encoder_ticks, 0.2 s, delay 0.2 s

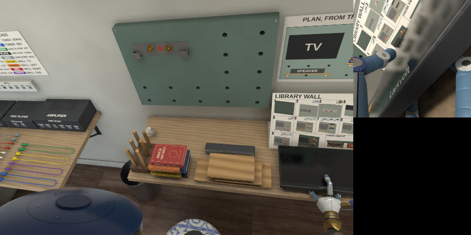R joints 116 95 83 84 1 32 81, 446 -518 41, 100 0 -6, -6 -1 -100, 56, tips 0 -36 147, 31 18 147, -31 18 146. Torso joints 295. Base. Camera -198 -183 1186, 63 28 -73, 22 -96 -18
3372,3133,2996,2999,2056,2415,2972,56,0,-36,147,31,18,147,-31,18,146,295,0,0,2048

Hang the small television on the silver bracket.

3326,3133,2999,2972,2062,2397,2965,56,0,-36,147,31,18,147,-31,18,146,295,0,0,2048
